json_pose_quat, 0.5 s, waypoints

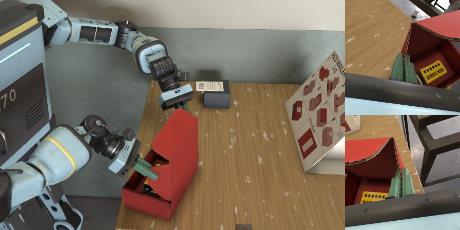R 529 -31 175, 78 14 -61, 19 -98 2, 2. L 546 225 177, 63 -46 -62, -61 -79 -2, 2. Base. Camera 860 -729 917, -30 76 -58, 93 36 -1
{"right": {"position": [0.529, -0.031, 0.175], "rotation": [0.035, -0.893, -0.089, -0.441], "gripper": 0.002}, "left": {"position": [0.546, 0.225, 0.177], "rotation": [0.129, 0.851, -0.294, 0.416], "gripper": 0.002}, "base": [0.000, 0.000, 0.000]}

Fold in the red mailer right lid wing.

{"right": {"position": [0.524, -0.022, 0.176], "rotation": [0.003, -0.889, -0.027, -0.458], "gripper": 0.003}, "left": {"position": [0.534, 0.209, 0.175], "rotation": [0.058, 0.881, -0.139, 0.448], "gripper": 0.003}}
